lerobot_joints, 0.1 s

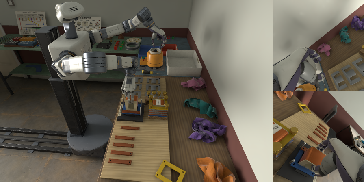R joints 118 33 -125 114 94 -100 162, 466 -237 133, -2 1 -100, -1 -100 -1, 50, tips 15 15 124, 24 79 125, 7 80 125, -10 43 56, -22 41 51. L joints 100 28 -68 89 66 -97 55, 618 99 346, 0 0 -100, -100 0 0, 42, tips 15 -18 124, 24 -75 125, 6 -75 125, -10 -40 66, -22 -39 60. Torso joints 617. Base. Camera 590 -1033 807, -9 79 -61, 99 10 -2
{"right_j1.pos": 117.7, "right_j2.pos": 33.5, "right_j3.pos": -125.2, "right_j4.pos": 113.6, "right_j5.pos": 94.1, "right_j6.pos": -99.6, "right_j7.pos": 161.7, "right_grip.pos": 52, "right_thumb_x.pos": 15.4, "right_thumb_y.pos": 14.9, "right_thumb_z.pos": 124.4, "right_index_x.pos": 24.2, "right_index_y.pos": 79.5, "right_index_z.pos": 125.3, "right_middle_x.pos": 7.2, "right_middle_y.pos": 79.8, "right_middle_z.pos": 125.2, "right_ring_x.pos": -10.0, "right_ring_y.pos": 43.0, "right_ring_z.pos": 56.4, "right_little_x.pos": -21.7, "right_little_y.pos": 41.5, "right_little_z.pos": 51.1, "left_j1.pos": 99.9, "left_j2.pos": 27.5, "left_j3.pos": -68.3, "left_j4.pos": 88.8, "left_j5.pos": 65.9, "left_j6.pos": -97.2, "left_j7.pos": 55.1, "left_grip.pos": 43, "left_thumb_x.pos": 14.9, "left_thumb_y.pos": -18.4, "left_thumb_z.pos": 124.2, "left_index_x.pos": 23.8, "left_index_y.pos": -74.9, "left_index_z.pos": 125.3, "left_middle_x.pos": 6.0, "left_middle_y.pos": -75.3, "left_middle_z.pos": 125.4, "left_ring_x.pos": -10.0, "left_ring_y.pos": -40.0, "left_ring_z.pos": 66.4, "left_little_x.pos": -21.6, "left_little_y.pos": -39.2, "left_little_z.pos": 59.9, "t1.pos": 616.6, "forward.pos": 0.0, "left.pos": 0.0, "turn_left.pos": 0.0}

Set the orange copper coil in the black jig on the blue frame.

{"right_j1.pos": 118.2, "right_j2.pos": 34.2, "right_j3.pos": -125.1, "right_j4.pos": 113.9, "right_j5.pos": 94.0, "right_j6.pos": -100.0, "right_j7.pos": 161.2, "right_grip.pos": 37, "right_thumb_x.pos": 18.3, "right_thumb_y.pos": 51.8, "right_thumb_z.pos": 113.3, "right_index_x.pos": 21.5, "right_index_y.pos": 58.9, "right_index_z.pos": 121.3, "right_middle_x.pos": 6.2, "right_middle_y.pos": 60.0, "right_middle_z.pos": 119.2, "right_ring_x.pos": -10.1, "right_ring_y.pos": 43.3, "right_ring_z.pos": 56.3, "right_little_x.pos": -21.2, "right_little_y.pos": 41.0, "right_little_z.pos": 51.9, "left_j1.pos": 99.9, "left_j2.pos": 27.7, "left_j3.pos": -68.3, "left_j4.pos": 89.0, "left_j5.pos": 65.9, "left_j6.pos": -97.2, "left_j7.pos": 55.2, "left_grip.pos": 43, "left_thumb_x.pos": 15.3, "left_thumb_y.pos": -17.8, "left_thumb_z.pos": 124.3, "left_index_x.pos": 23.7, "left_index_y.pos": -74.8, "left_index_z.pos": 125.5, "left_middle_x.pos": 6.8, "left_middle_y.pos": -75.4, "left_middle_z.pos": 125.2, "left_ring_x.pos": -10.1, "left_ring_y.pos": -39.4, "left_ring_z.pos": 66.0, "left_little_x.pos": -21.3, "left_little_y.pos": -39.2, "left_little_z.pos": 60.1, "t1.pos": 616.9, "forward.pos": -0.1, "left.pos": 0.0, "turn_left.pos": 0.0}
